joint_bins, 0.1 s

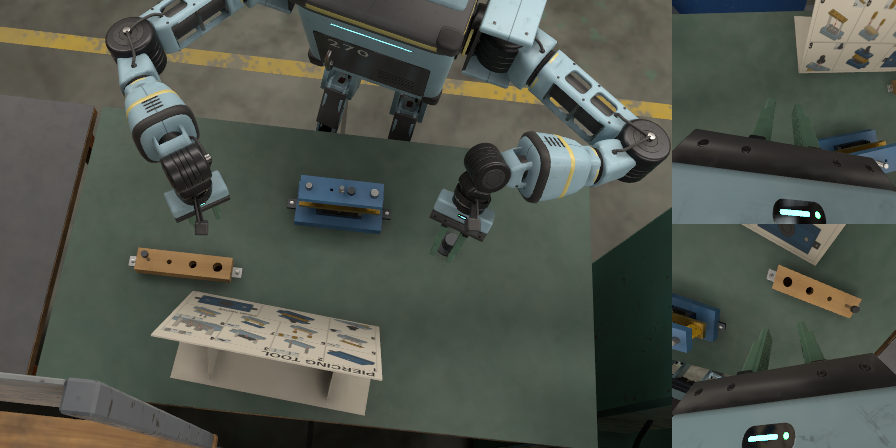R joints 105 35 -77 86 -94 96 3, 558 -192 1046, 5 7 -100, 74 -68 -1, 37. L joints 105 70 -80 134 -116 78 61, 460 281 1066, 57 -6 -82, -9 -100 0, 25. Torso joints 467. Base. Camera 946 157 2349, -34 -7 -94, -35 94 5

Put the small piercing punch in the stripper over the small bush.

127 128 128 112 125 126 125 85 128 128 128 128 128 128 128 57 128 128 128 128
